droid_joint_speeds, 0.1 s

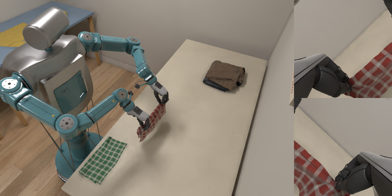R joints 77 2 -82 81 24 -84 79, 572 59 946, 16 0 -99, 99 -1 16, 0, tips 12 39 125, 22 49 125, 5 51 125. L joints 65 55 -66 108 35 -63 57, 573 263 945, 17 -1 -99, -99 1 -17, 0, tips 16 -36 125, 22 -50 126, 7 -49 125. Torso joints 311. Base. Camera 927 -537 1852, -35 61 -71, 87 50 0

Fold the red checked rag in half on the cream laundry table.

[-0.01, -0.06, -0.02, 0.02, -0.06, -0.04, 0.06, 0.99, 0.000, 0.000, 0.000, 0.000, 0.000, 0.000, 0.000, 0.000, 0.000, -0.03, 0.11, 0.02, 0.09, 0.02, 0.03, 0.00, 1.00, 0.000, 0.000, 0.000, 0.000, 0.000, 0.000, 0.000, 0.000, 0.000, 0.000, 0.000, 0.000, 0.00]
